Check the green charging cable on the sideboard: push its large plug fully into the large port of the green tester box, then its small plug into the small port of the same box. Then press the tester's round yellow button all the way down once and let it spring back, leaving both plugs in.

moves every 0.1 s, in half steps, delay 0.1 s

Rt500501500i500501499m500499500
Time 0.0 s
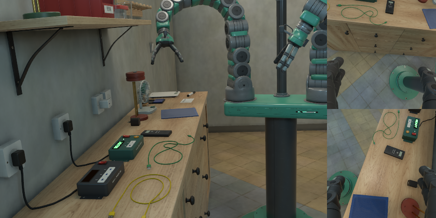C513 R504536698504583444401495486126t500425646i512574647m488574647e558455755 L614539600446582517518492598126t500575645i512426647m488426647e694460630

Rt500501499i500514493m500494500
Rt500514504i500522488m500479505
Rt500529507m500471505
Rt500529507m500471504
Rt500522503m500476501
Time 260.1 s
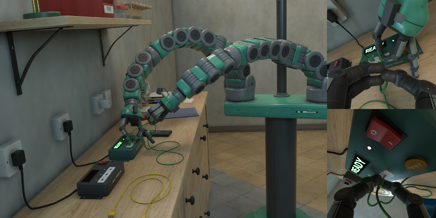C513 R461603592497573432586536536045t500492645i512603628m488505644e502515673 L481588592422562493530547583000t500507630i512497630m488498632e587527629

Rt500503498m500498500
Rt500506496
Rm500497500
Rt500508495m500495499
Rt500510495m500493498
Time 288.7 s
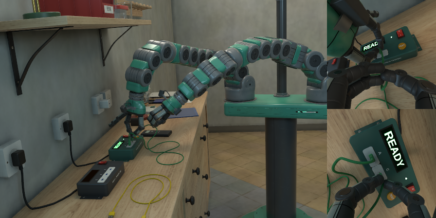C513 R463598590480598503417481553043t500496642i512604627m488508645e514525638 L482590592422562493530547583000t500507630i512497630m488498632e588528629

Rt500504498
R500498500m500494497
Rt500506497m500493497
Rt500507497
hold
hold
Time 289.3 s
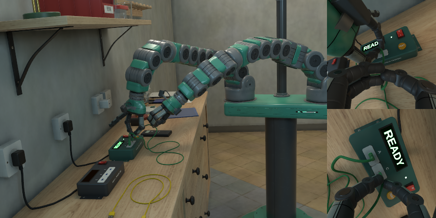C513 R463598591480598503417481553043t500495643i512604627m488507645e514524639 L482590592422562493530547583000t500507630i512497630m488498632e588528629

R501500502
hold
R499498503
hold
hold
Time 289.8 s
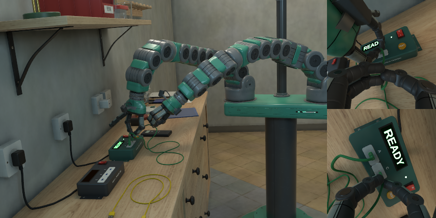C513 R463598591480598503417481553043t500496643i512604627m488507646e515523639 L482590592422562493530547583000t500507630i512497630m488498632e588528629

hold
hold
hold
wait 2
R500496500
hold
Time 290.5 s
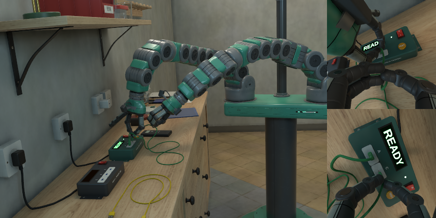C513 R463598591480598503417481553043t500496643i512604627m488508646e514523639 L482591592422562493530547583000t500507630i512497630m488498632e588528629

R499498498t500502498m500496498
Rm500493497
R501500496
Rt500503498m500493497
R501500497t500505497m500493497
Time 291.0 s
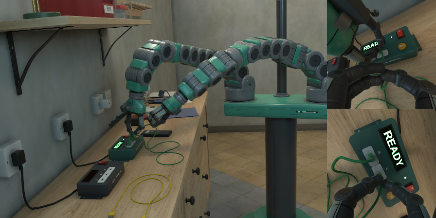C513 R463597590480598503417481553044t500495643i512604627m488507645e514524639 L482590592422562493530547583000t500507630i512497630m488498632e588528629

R500500500t500507497
Rt500508496
R500500500
hold
hold
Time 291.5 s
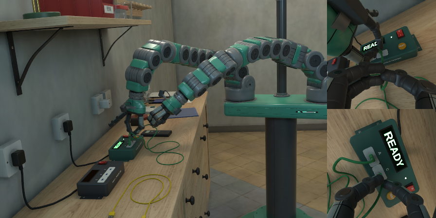C513 R463597590480598503417481553043t500496642i512604627m488507645e514525638 L482590592422562493530547583000t500507630i512497630m488498632e588528629

hold
hold
R501502502
hold
R501500502
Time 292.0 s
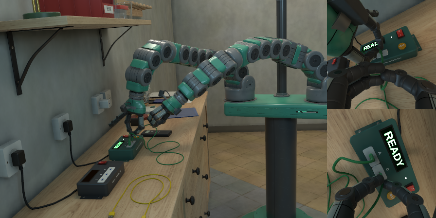C513 R463597590480598503417481553043t500496642i512604627m488507645e514525638 L482590592422562493530547583000t500507630i512497630m488498632e588528629

hold
hold
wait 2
L501500502
R500498500 L499500504
R500498500502494499500 L499502504
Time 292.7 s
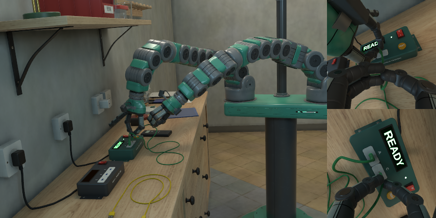C513 R463597590480598503417481553043t500496642i512604627m488507645e514524638 L482590592422562493530547583000t500507630i512497630m488498632e588527629

R499500498504490499500 L499502504
R499500498506488498500
R499500498506488500500 L499500503
R499500498504486501500e503504490
R502502499506486498500e505498490
